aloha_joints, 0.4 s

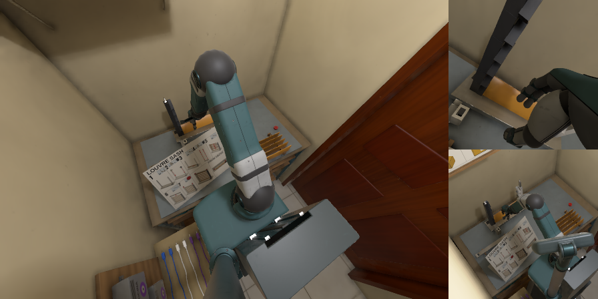R joints 1 39 112 -7 10, 618 10 982, -1 10 -99, 99 -15 -2, 47, tips 15 16 124, 24 77 126, 6 78 125. Torso joints 759. Base. Camera -2 140 1695, 45 -25 -86, -49 -87 0
[0.018, 0.679, 1.959, -0.126, 0.171, 0.49, 0.015, 0.016, 0.124, 0.024, 0.077, 0.126, 0.006, 0.078, 0.125, 0.759, 0.000, 0.000, 0.000]

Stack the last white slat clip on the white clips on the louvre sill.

[-0.067, 0.843, 1.863, -0.111, 0.151, 0.41, 0.016, 0.018, 0.125, 0.024, 0.076, 0.126, 0.006, 0.076, 0.126, 0.759, 0.000, 0.000, 0.001]
